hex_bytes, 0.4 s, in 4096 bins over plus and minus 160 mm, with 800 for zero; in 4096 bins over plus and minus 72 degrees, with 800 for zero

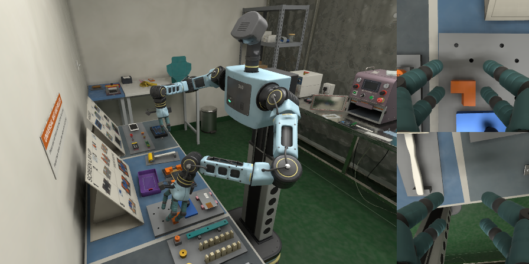R -199 563 1173, 9 100 2, -26 0 97, 42, tips 19 -29 131, 19 29 131, -19 29 131, -19 -29 131. L -112 646 612, -39 91 -16, -38 0 92, 45, tips 19 30 131, 19 -30 131, -19 -30 131, -19 30 131. Base. Camera 708, 0 45 89, 100 1 0

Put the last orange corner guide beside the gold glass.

8008008008008008009F88008008008008008008008008008008008007EE81080B800800800998800800800800800800800800800800800800800800800
